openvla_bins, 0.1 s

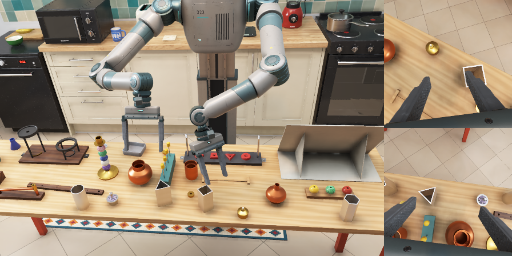R -191 79 1300, 0 98 18, -99 -2 14, 128. L 96 196 1309, 27 94 21, -86 33 -38, 71. Base. Camera 1049, -6 -82 -57

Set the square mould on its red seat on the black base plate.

128 128 128 128 128 128 255 126 129 127 130 140 136 142 128 128 128
